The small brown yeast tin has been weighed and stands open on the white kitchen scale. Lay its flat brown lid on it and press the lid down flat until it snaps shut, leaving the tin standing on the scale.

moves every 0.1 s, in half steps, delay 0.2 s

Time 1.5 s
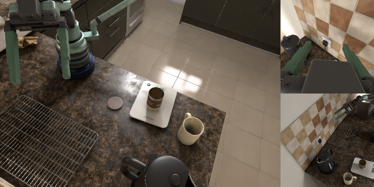C552 R458571310518549414402505483080

hold
R503508508504498501500
R511518521509496504500
R521536540517492505500
R529556558527488508500
R533570569532486511500
R535578574532484511500
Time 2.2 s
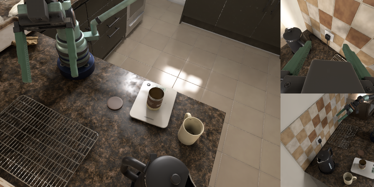C552 R461577317520557420402504479080

R535582574532482512500
R534584571530482512500
R534584567528482511500
R532586566525482512500
R531588564523482511500
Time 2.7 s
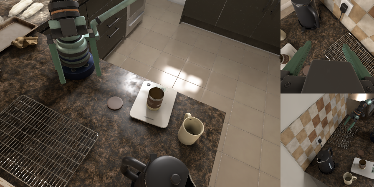C552 R469599335523579443406502466080

R530588561523482511500
R529590558522482511500
R527592558519482512500
R526590555517482511500
R524592553515482510500
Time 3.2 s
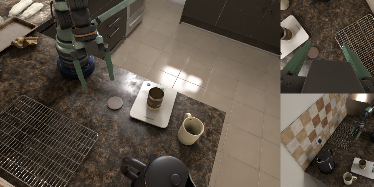C552 R477623351521591464413500451080

R523594550515484510500
R524594548513484510500
R522592547512484509500
R519590544512484509500
R516580536510486508500
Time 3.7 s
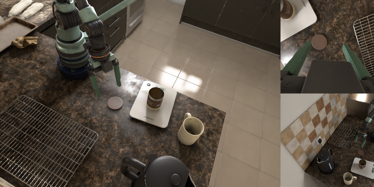C552 R482648364516597480422500438080

R514566529506488507500
R513548522503492503500
R509532516501494503500
R505518510502496501500
hold
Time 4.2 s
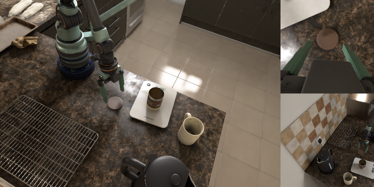C552 R486667372512599488429500430080

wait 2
R500500500
R501504498
R503514493497502497500
R505524487494504493500
R504530484494504493500
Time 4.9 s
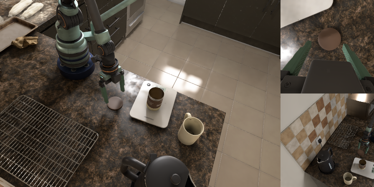C552 R486668373512599488430500429080

R503532486494502493500
R504528491
R501522496497502497500
R501516498
R498510499500500500500
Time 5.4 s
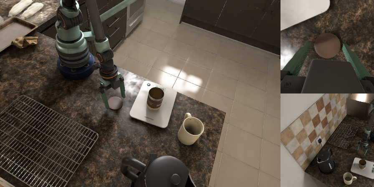C552 R488676369516597483428500430080

hold
hold
R500500500500500500460
R500500500500500500460
R500500500500500500460
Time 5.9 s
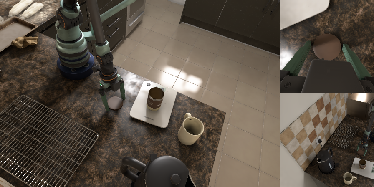C552 R488678369517597483428500431080

R500500500500500500490
R500500500500500500490
R500500500500500500490
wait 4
R502484501
R506462500500498500500
R518436498500496500500
R529418498500494500500
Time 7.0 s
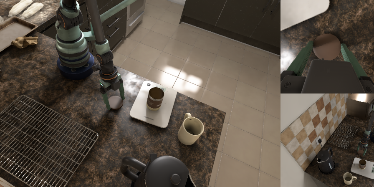C552 R488676369517597483428500431070

R541412499500490500500
R554414500500488500500
R567420498500486500500
R580430499500484500500
R589442498500484500500
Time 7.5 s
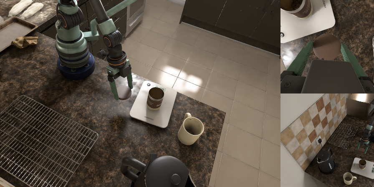C552 R498654368518597484434500425070

R595454499500484500500
R598470498500484500500
R593484498500486500500
R574500499499490497500
R551510501499494497500
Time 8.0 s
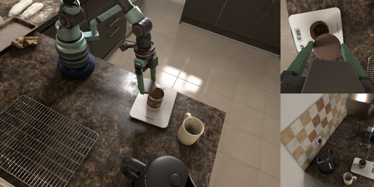C552 R522642367519597487446500416070

R527516502
R508518501
R500516500
R500510500
R500506500
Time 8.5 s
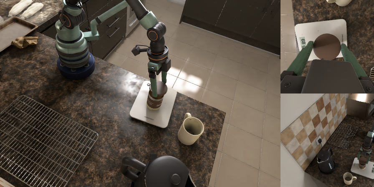C552 R531644367521597488449500414070

hold
hold
hold
R497508501
R495516502
R497522501
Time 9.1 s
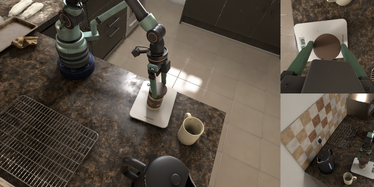C552 R531646367521597488449500414070

R500522500
R500518500
R500514500
R500510500
R500506500
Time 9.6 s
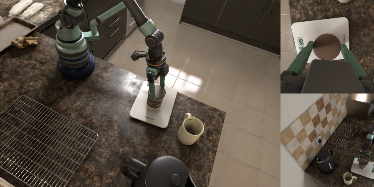C552 R531651367521597488449500414070

hold
hold
hold
R500504500
R497508501
R497510501
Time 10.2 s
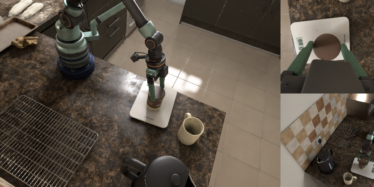C552 R531652367521597488449500414070

R497510501
R497514501
R497516501
hold
hold
